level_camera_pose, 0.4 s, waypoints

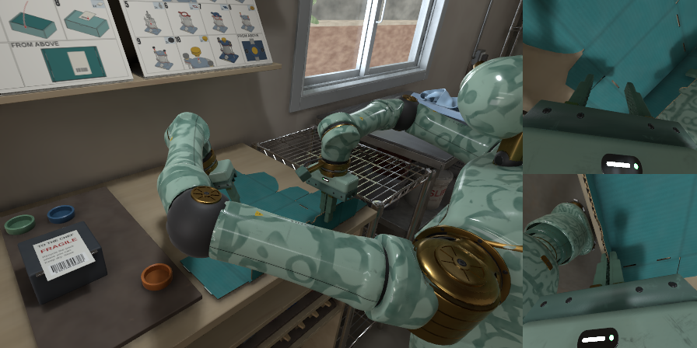R 178 456 652, 1 100 -2, -67 2 74, 3. L -65 448 657, 36 93 11, 92 -34 -20, 56. Base. Camera 521, 2 47 88, 100 -5 0
R545614413501600498433502574003 L484612414536593511592466480056 B500500500

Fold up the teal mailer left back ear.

R544612414503600497432504573000 L472611409553577534574438525052 B500501500
